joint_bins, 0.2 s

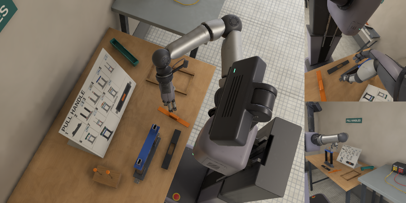R joints 121 70 67 130 -40 -78 -59, 271 -111 296, -20 -7 -98, -44 90 2, 52, tips 13 7 105, 20 72 105, 5 71 105, -8 34 56. Torso joints 783. Base. Camera 178 315 1349, 15 -34 -93, -91 -42 1

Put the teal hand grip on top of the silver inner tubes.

128 127 128 128 128 128 128 165 128 128 128 128 128 128 128 128 128 128 128 128 128 150 91 151
